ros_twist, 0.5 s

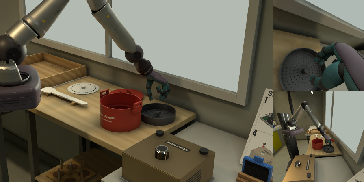R 648 90 100, -1 0 -100, 100 1 -1, 34, tips 15 22 124, 24 71 126, 7 71 125, -10 40 66, -21 39 60. Base. Camera 88 -1333 735, 29 88 -37, 95 -30 2

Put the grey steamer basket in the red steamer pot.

twist: {linear: {x: 0.005, y: 0.000, z: -0.029}, angular: {x: 0.00, y: 0.00, z: 0.00}}
gripper: {position: 0.034}
thumb: {thumb_x: 0.000, thumb_y: 0.000, thumb_z: 0.000}
index: {index_x: 0.000, index_y: 0.000, index_z: 0.000}
middle: {middle_x: 0.000, middle_y: 0.000, middle_z: 0.000}
ring: {ring_x: 0.000, ring_y: 0.000, ring_z: 0.000}
little: {little_x: 0.000, little_y: 0.000, little_z: 0.000}
cmd_vel: {linear: {x: 0.000, y: 0.000}, angular: {z: 0.000}}
